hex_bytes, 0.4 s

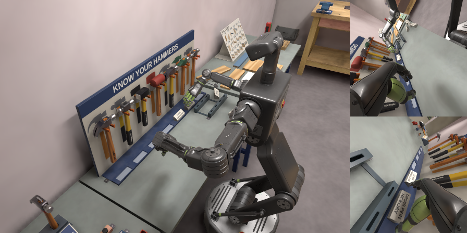R 97 1120 1584, -33 93 17, -52 -3 -85, 96, tips 15 -18 120, 21 112 122, 4 113 122, -12 113 118, -27 108 100. L -65 986 954, -29 94 18, -53 0 -85, 29, tips 15 -25 124, 24 -69 125, 6 -69 125, -9 -40 66, -21 -39 59. Base. Camera 1186, -1 62 78, 100 2 0

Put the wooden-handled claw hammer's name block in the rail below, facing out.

93573970E81C83882F0008008008008008008008008008008008008008008008007FC802804800800800B1B800800800800800800800800800800800800800800800800800800
